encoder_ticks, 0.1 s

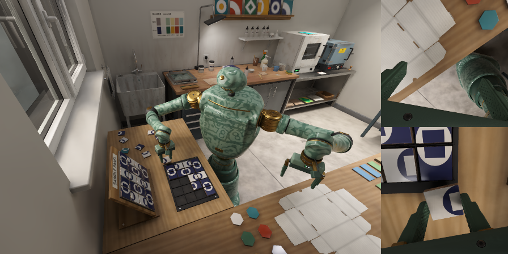R joints 66 55 -63 121 117 -123 41, 419 -250 50, -1 0 -100, 88 -48 0, 49. L joints 95 89 -62 121 159 -143 91, 346 425 230, 0 0 -100, 0 -100 0, 110. Torso joints 292. Base. Camera 993 249 847, -70 -40 -59, -51 86 2
2801,2674,1336,3420,3375,652,2514,49,3132,3060,1340,3430,3860,418,3082,110,292,0,0,2048

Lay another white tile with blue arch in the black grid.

2852,2569,1283,3375,3373,640,2625,39,3132,3061,1340,3430,3859,419,3081,110,292,0,0,2048
